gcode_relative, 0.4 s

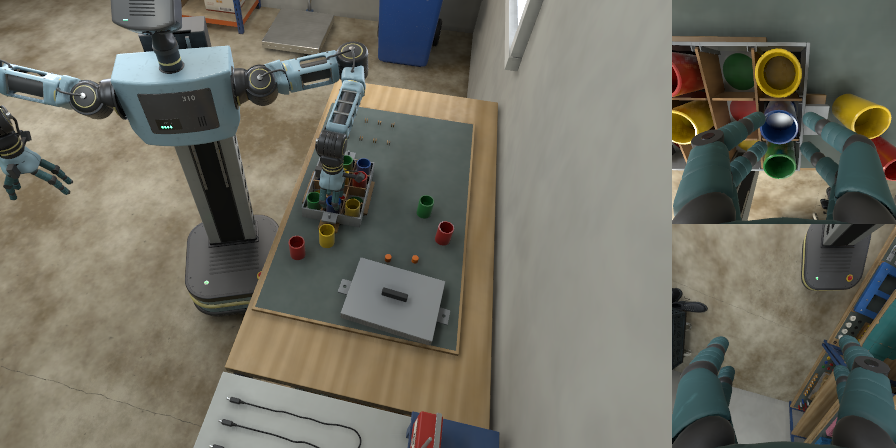R 296 -370 232, 0 0 -100, 0 100 0, 112, tips 19 -66 131, 19 66 131, -19 66 131, -19 -66 131. L 328 407 93, 0 0 -100, 93 -37 0, 38, tips 19 27 130, 19 -27 131, -19 -27 131, -19 27 131. Base. Camera 1207 276 1135, -60 10 -80, 15 99 1

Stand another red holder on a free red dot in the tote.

T1 G91 G1 X0.1 Y-0.1 Z-0.1
T2 G91 G1 X59.5 Y-55.8 Z23.6 A0.0 B0.0 C0.0 S43.3
T2 M100 (thumb) -1.0 3.5 0.0
T2 M100 (index) 0.0 -2.9 0.1
T2 M100 (middle) 0.0 -3.2 0.1
T2 M100 (ring) 0.0 2.6 0.0
